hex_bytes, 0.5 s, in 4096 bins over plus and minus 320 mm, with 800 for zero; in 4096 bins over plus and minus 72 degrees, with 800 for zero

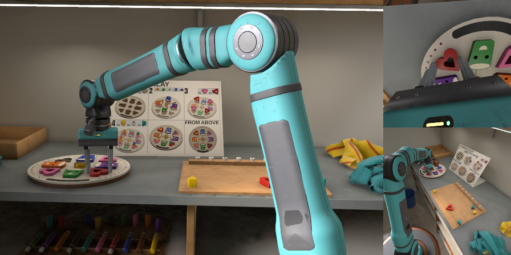R -268 367 1231, 0 100 0, -99 0 -15, 51. Camera 404, 0 19 98, 100 -2 0

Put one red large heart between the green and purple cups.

8028018018067FB800656
